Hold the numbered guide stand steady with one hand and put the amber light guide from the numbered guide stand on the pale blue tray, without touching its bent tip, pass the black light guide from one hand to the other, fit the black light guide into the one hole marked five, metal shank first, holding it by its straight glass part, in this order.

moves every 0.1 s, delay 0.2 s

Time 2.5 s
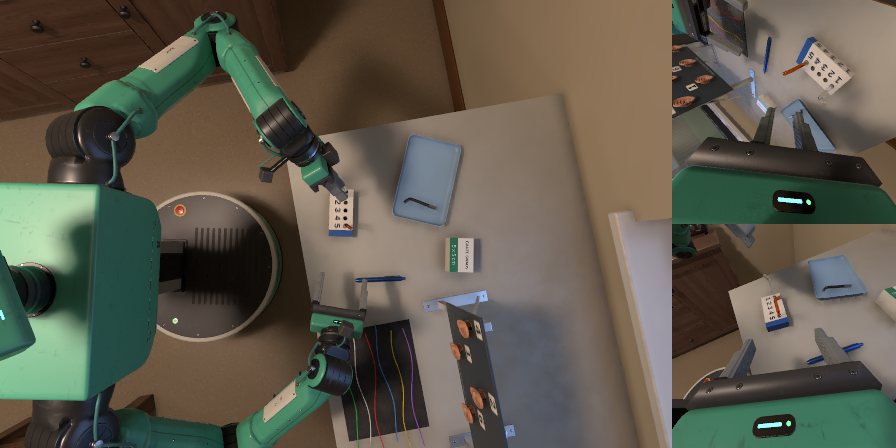C586 R507740238512552585599499486088e441754132 L507721282552573456488558581028e434731374

R495520521496495501500 L484529482524515493500
R496519521497496500500 L484529482524515493500
R497516518498497500500 L487531483522514493500
R498512515 L491534485519512494500
R499509512499500500500 L495533489513508496500
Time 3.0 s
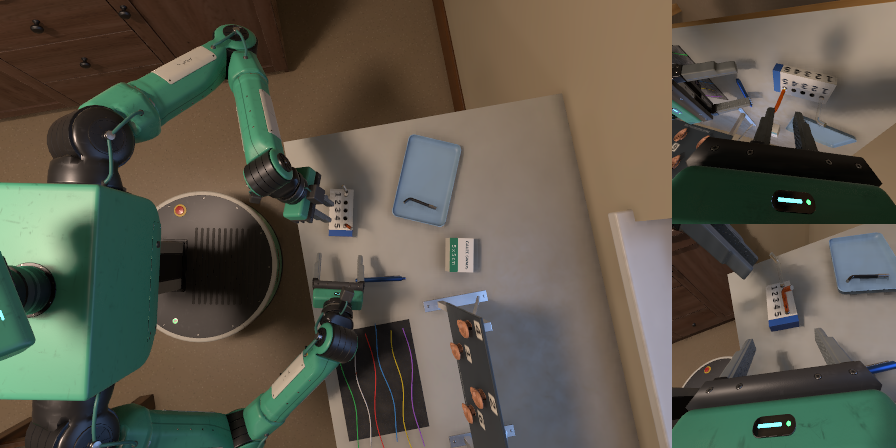C586 R505751250504559581600500496088e445755140 L500737273553581476518516597028e443733367

R499507510 L500527494506503499500
R499504507 L502517498
L501506499500500500500
hold
hold
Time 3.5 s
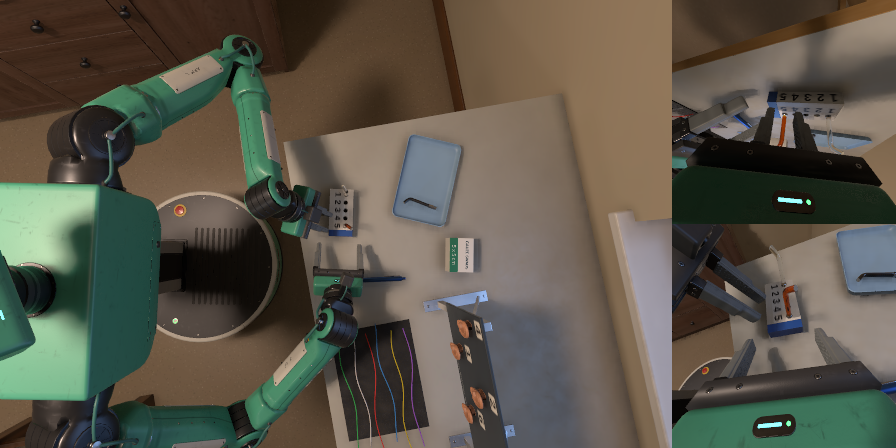C586 R504755255503560580600500496088e446756145 L499751269555582484528500596028e445737362

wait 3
R499498499 L499498499
hold
hold
R499500500 L500499500
R500503504500499500500 L505500500
R501506508 L511501499e503502496
